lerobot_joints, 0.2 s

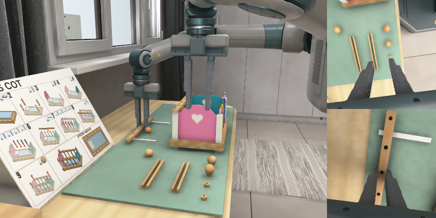R joints 92 16 -106 73 -84 76 -35, 706 -73 26, 0 0 -100, -100 -1 0, 17. L joints 112 58 -97 132 106 -91 -17, 441 276 206, 0 0 -100, -100 0 0, 35. Torso joints 579. Base. Camera 343 985 374, 25 -94 -24, -97 -25 0
{"right_j1.pos": 92.0, "right_j2.pos": 15.8, "right_j3.pos": -105.9, "right_j4.pos": 72.6, "right_j5.pos": -83.6, "right_j6.pos": 75.9, "right_j7.pos": -34.6, "right_grip.pos": 13, "left_j1.pos": 111.9, "left_j2.pos": 58.3, "left_j3.pos": -96.9, "left_j4.pos": 131.5, "left_j5.pos": 106.1, "left_j6.pos": -91.1, "left_j7.pos": -17.4, "left_grip.pos": 28, "t1.pos": 579.3, "forward.pos": 0.0, "left.pos": 0.0, "turn_left.pos": 0.0}

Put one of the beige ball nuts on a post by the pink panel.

{"right_j1.pos": 93.2, "right_j2.pos": 16.0, "right_j3.pos": -105.4, "right_j4.pos": 73.3, "right_j5.pos": -82.9, "right_j6.pos": 76.9, "right_j7.pos": -34.3, "right_grip.pos": 0, "left_j1.pos": 111.5, "left_j2.pos": 57.5, "left_j3.pos": -97.5, "left_j4.pos": 132.5, "left_j5.pos": 105.5, "left_j6.pos": -90.0, "left_j7.pos": -11.0, "left_grip.pos": 31, "t1.pos": 579.3, "forward.pos": 0.0, "left.pos": 0.1, "turn_left.pos": 0.0}
